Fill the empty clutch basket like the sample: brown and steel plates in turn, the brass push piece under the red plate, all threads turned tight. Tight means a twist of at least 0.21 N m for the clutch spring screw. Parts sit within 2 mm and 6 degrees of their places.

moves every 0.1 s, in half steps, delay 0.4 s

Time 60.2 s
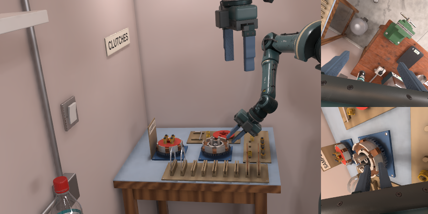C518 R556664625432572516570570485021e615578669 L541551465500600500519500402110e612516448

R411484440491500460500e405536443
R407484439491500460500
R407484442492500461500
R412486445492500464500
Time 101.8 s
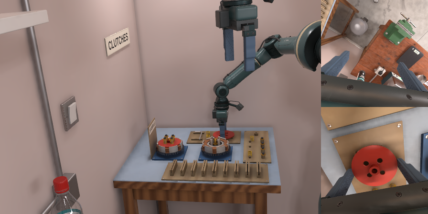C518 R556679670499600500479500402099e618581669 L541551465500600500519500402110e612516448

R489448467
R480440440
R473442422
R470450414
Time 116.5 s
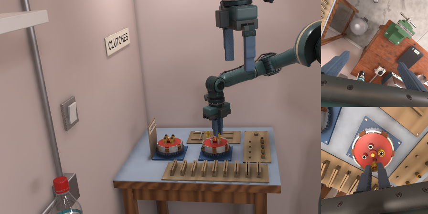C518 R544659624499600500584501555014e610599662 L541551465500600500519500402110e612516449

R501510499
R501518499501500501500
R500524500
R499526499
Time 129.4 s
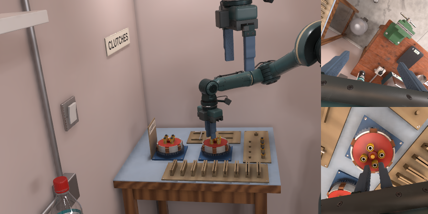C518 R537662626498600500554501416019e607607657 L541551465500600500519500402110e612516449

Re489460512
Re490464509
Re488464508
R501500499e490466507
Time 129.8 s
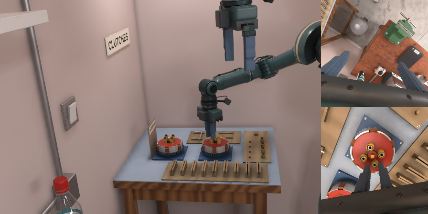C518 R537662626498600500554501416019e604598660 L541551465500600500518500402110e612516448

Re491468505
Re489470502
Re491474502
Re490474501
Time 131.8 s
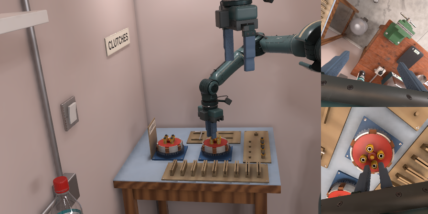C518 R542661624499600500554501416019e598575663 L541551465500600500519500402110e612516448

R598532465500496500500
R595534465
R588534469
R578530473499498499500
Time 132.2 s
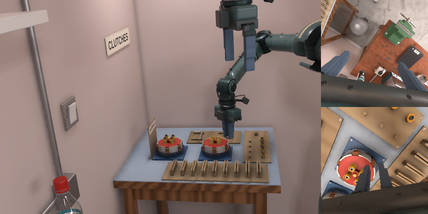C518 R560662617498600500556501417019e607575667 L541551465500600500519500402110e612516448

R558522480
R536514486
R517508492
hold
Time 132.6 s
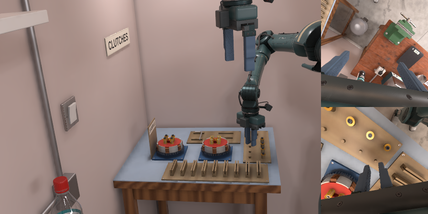C518 R582670609498600500557501418019e609577667 L541551465500600500519500402110e612516448

R500500500
hold
R500502500
R500510500
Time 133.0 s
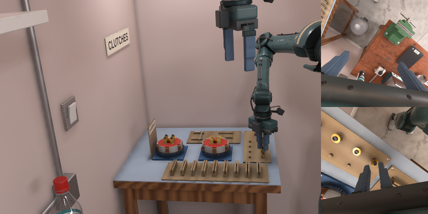C518 R587672607499600500558501418019e608578667 L541551465500600500519500402110e612516448

R500518500
R500520500
R501516499e483504491
R500512500
R497506500501500501481
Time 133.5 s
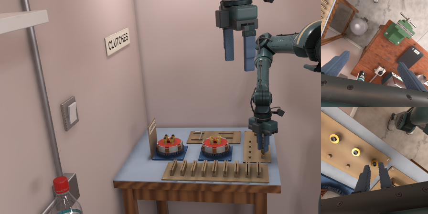C518 R587675607499600500558501418019e607579667 L541551465500600500519500402110e612516448

hold
hold
hold
R500496500
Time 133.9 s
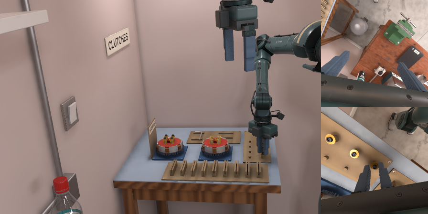C518 R586677607498600501558501418014e605580666 L541551465500600500519500402110e612516448

R499480501500496500500
R496462504500490500500
R481452512500462500500
R466450520501432499500
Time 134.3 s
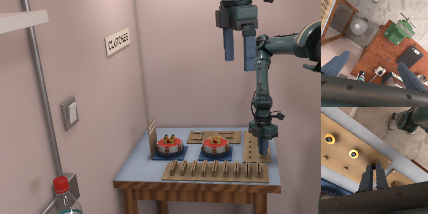C518 R587677607499600501558501418008e605580666 L541551465500600500519500402110e612516449

R455452525501412499500
R450456529501402499500
R449462530500396500500
R448468529499394499500
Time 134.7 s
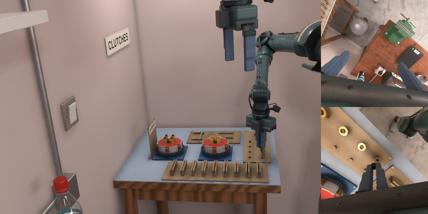C518 R583667609498600501578502438008e611576668 L541551465500600500519500402110e612516449

R446476530500396500500
R445480531500394500500
R447486531500396500500
R446490530500396500500
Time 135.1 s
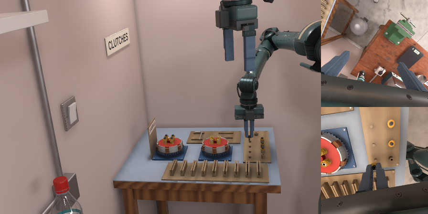C518 R572659615499600500600501508008e614573669 L541551465500600500519500402110e612516449

R446496533500396500500
R446502533500398500500
R449510530501404501500
R455514528501414501500e474500492
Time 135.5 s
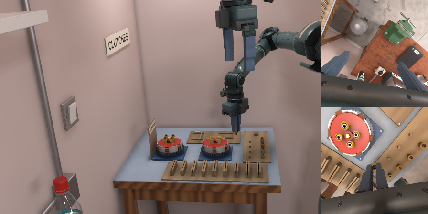C518 R560655622499600499564501576008e613573669 L541551465500600500519500402110e612516449

R466512522500436500500e478496493
R478506515500460500500
R490504507500480500500
hold
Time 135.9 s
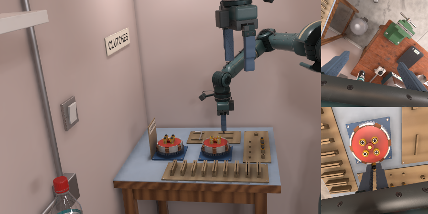C518 R548657630499600500493500600008e608573667 L541551465500600500518500402110e612516448

hold
hold
hold
hold
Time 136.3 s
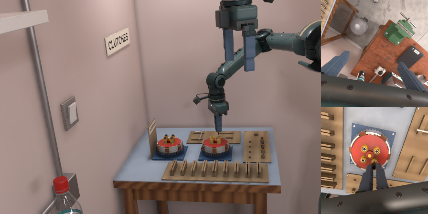C518 R546658631499600500480500598008e606573666 L541551465500600500519500402110e612516448

R501504499
R501510499
R500512500
R500512500
R500510500
R500510500
R500512500
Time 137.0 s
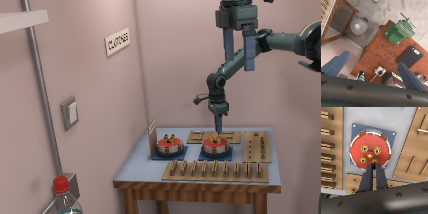C518 R546659631499600500480500598008e605574666 L541551465500600500519500402110e612516448

R500512500
R500510500
R500500500
hold
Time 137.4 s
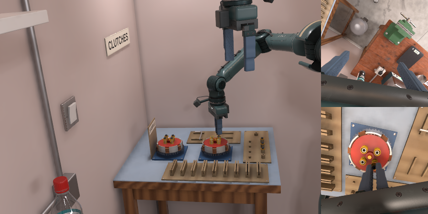C518 R546661631499600500480500598008e604574666 L541551465500600500519500402110e612516448

hold
hold
hold
hold
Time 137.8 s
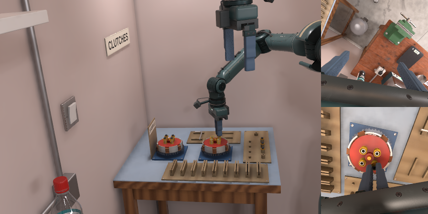C518 R546662631499600500480500598008e604574666 L541551465500600500519500402110e612516448

R500500500500508500500
R500500500500550500500
R500500500500594500500
R500500500500612500500
R500500500500616500500
R500500500500618500500
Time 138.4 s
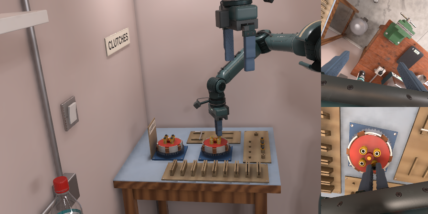C518 R546662631499600500496500600008e604574666 L541551465500600500519500402110e612516448

R500500500501620501500
R500500500501618501500
R500500500500618500500e493496498
R500500500500618500500
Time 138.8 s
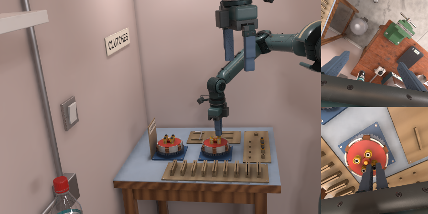C518 R546662631499600499565501576008e605575666 L541551465500600500519500402110e612516448

R500500500500618500500
R500500500500618500500
R500500500500618500500
R500500500500618500500
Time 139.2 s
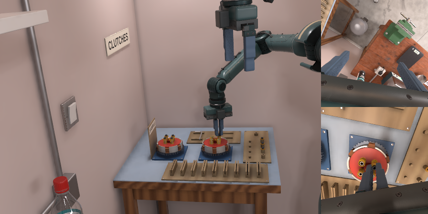C518 R546662631498600500599502486008e604575666 L541551465500600500519500402110e612516448

R500500500500620500500
R500500500500620500500
R500498500500618500500e497496500
R500498500500618500500
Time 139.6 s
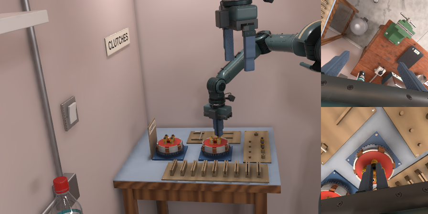C518 R546662631499600500552501414008e604575666 L541551465500600500519500402110e612516448

R500500500500618500500
R500500500500618500500
R500500500501618501500
R501500499501618501500
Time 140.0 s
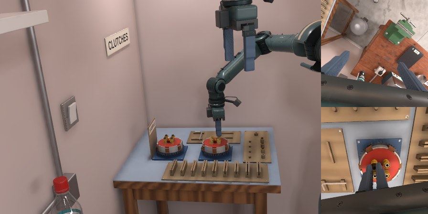C518 R546663631499600500466499406008e604575666 L541551465500600500519500402110e612516448

R501500499500618500500
R500500500500618500500e497496500
R499500499500604500510
R499498499500520500507
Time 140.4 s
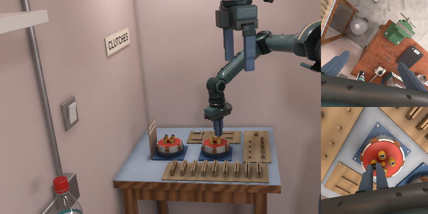C518 R546663631499600500405499467008e605576666 L541551465500600500519500402110e612516448

R500498500500430500500
R501498501500390500500
R500498500500384500500
R500500500500382500500
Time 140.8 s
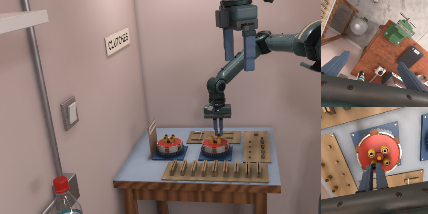C518 R546662631499600500405499531015e604575666 L541551465500600500519500402110e612516448

R500500500499380499500
R500500500499382499500e499494501
R500500500500382500500
R500500500500382500500
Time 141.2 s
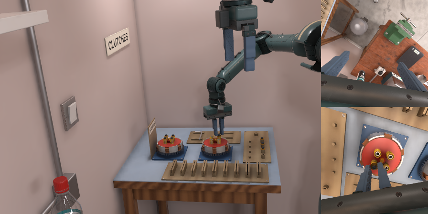C518 R546662631499600500417499444015e605575666 L541551465500600500519500402110e612516448

R501500501500382500500
R500500500500382500500
R500500500500382500500
R500500500500382500500
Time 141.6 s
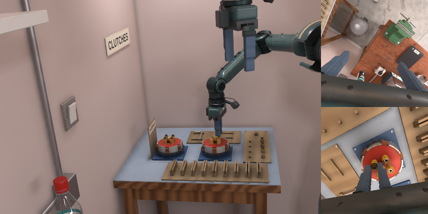C518 R546662631499600500492500400015e604575666 L541551465500600500519500402110e612516448

R500500500500382500500e497494500
R500500500500380500500
R499500499500382500500
R500502500500384500500
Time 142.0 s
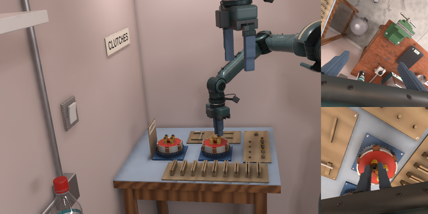C518 R546662631499600500572501431015e605575666 L541551465500600500519500402110e612516448

R500500500500382500500
R500500500500382500500
R500500500500382500500
R500500500500380500500
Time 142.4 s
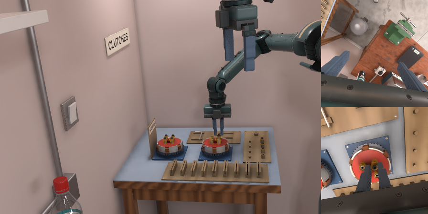C518 R546662631499600500599501513015e604575666 L541551465500600500518500402110e612516448

R500500500500382500500e499494501
R500500500500382500500
R500500500500398500484
R501502501500480500500
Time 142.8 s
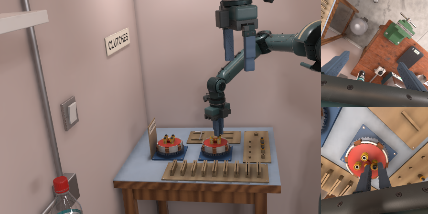C518 R546662631499600500561501579015e605575666 L541551465500600500519500402110e612516448

R500502500500570500500
R500502500500610500500
R500502500500618500500
R500502500500620500500
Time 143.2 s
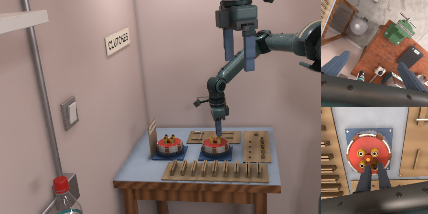C518 R546662631498600500491500600009e604575666 L541551465500600500519500402110e612516448

R500502500500618500500e497498500
R500502500500618500500
R500502500500618500500
R500502500500616500500
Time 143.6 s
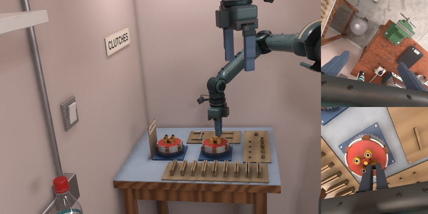C518 R546662631498600500566501575008e605575666 L541551465500600500519500402110e612516448

R500502500500618500500
R500502500500620500500
R500502500500620500500e497496500
R500502500500618500500
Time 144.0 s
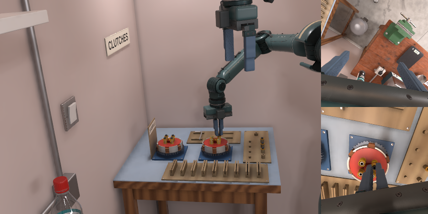C518 R546662631499600500600501497008e605575666 L541551465500600500519500402110e612516448

R500502500500618500500
R500502500500618500500
R500502500500618500500
R500502500500618500500
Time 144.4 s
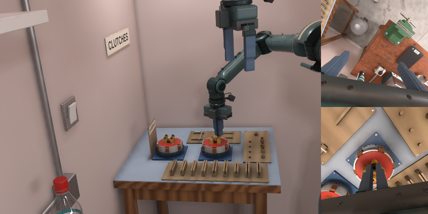C518 R546662631499600500560501420008e604575666 L541551465500600500518500402110e612516448

R500502500500618500500
R500502500500618500500e493496498
R500502500500618500500
R500502500500620500500
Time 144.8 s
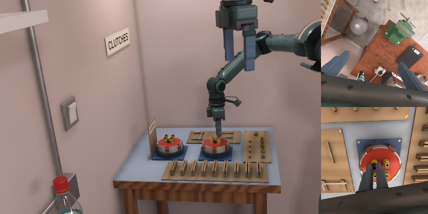C518 R546662631499600500476499403008e605576666 L541551465500600500519500402110e612516448

R500502500500618500500
R500502500500618500500
R500502500500610500500
R500502500500570500500
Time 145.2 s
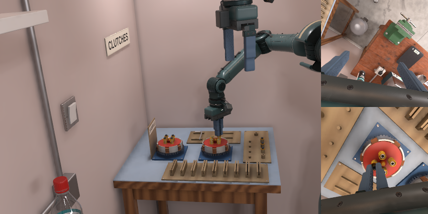C518 R546662631499600499405499468008e605575666 L541551465500600500519500402110e612516448

R500502500500526500500
hold
hold
R500500500500448500510
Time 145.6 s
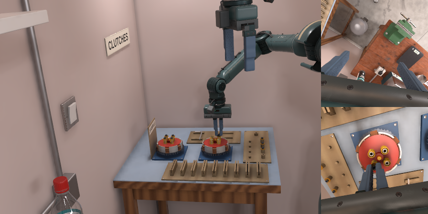C518 R546662631498600499407499537008e605576666 L541551465500600500519500402110e612516448

R500500500500400500507
R500500500500384500500
R499498499500382500500e497496500
R499498499500382500500
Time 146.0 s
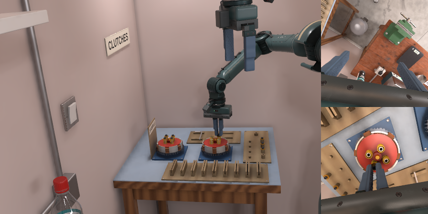C518 R546662631498600499407499537009e605576666 L541551465500600500519500402110e612516448

R499500499500382500500
R501502501500382500500
R499500501500382500500
R500500500500382500500
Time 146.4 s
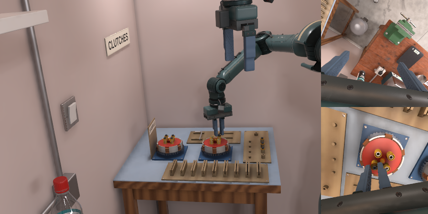C518 R546662631499600500418499443015e605575666 L541551465500600500519500402110e612516448

R500500500500382500500e497496500
R500500500500382500500
R500498500500384500500
R500500500501382499500
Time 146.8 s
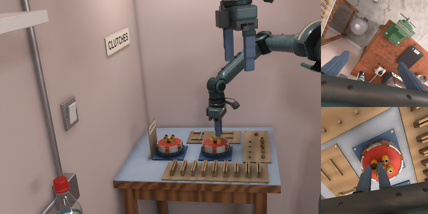C518 R546662631499600500481499402015e605576666 L541551465500600500519500402110e612516448

R500500500500382500500
R500500500500382500500
R501500501500382500500e497494500
R500500500500382500500
